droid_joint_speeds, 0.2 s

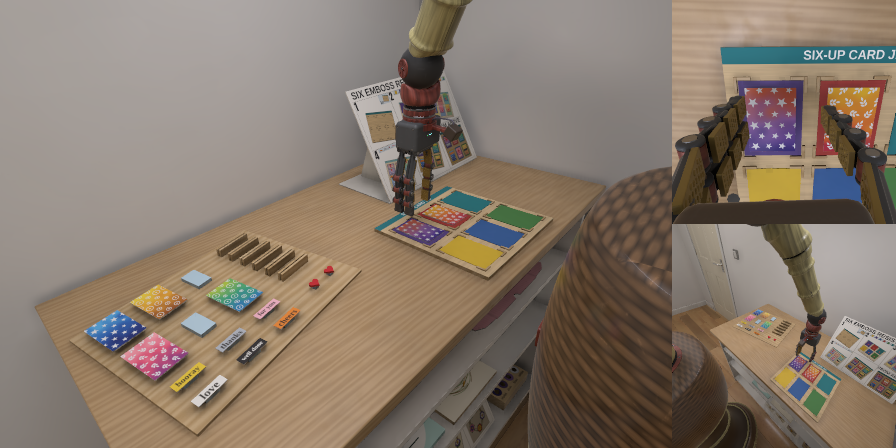R joints 27 33 47 69 -1 31 -26, 570 -276 77, 0 -1 -100, 0 -100 1, 71. Torso joints 409. Base. Camera 118 435 489, 61 -62 -49, -73 -68 -5

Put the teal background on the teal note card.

[-0.37, -0.07, 0.04, 0.10, 0.06, -0.06, 0.20, 0.47, 0.000, 0.000, 0.000, 0.00]
